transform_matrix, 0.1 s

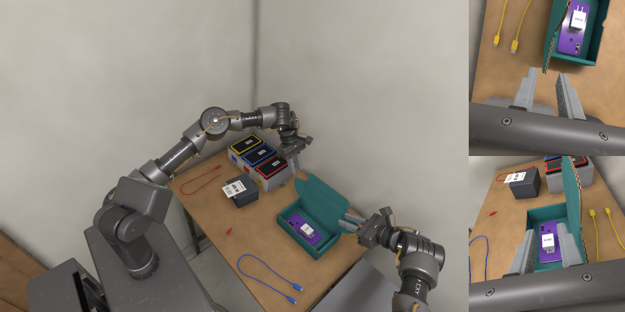R 662 -138 209, -8 90 -42, 100 9 0, 28. L 696 134 212, 0 -42 -91, -100 -3 1, 26. Base. Camera 83 -337 1018, 40 59 -70, 81 -58 -3
right matrix: -0.034 0.996 -0.082 0.662 0.418 0.089 0.904 -0.138 0.908 -0.004 -0.419 0.209; gripper: 0.028
left matrix: 0.035 -0.999 0.002 0.696 -0.906 -0.033 -0.422 0.134 0.421 0.013 -0.907 0.212; gripper: 0.026
base: 0.000 0.000 0.000

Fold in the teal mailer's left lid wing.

right matrix: -0.016 0.998 -0.055 0.692 0.147 0.057 0.987 -0.150 0.989 0.007 -0.148 0.219
left matrix: 0.035 -0.999 0.001 0.696 -0.906 -0.033 -0.422 0.135 0.422 0.014 -0.906 0.212
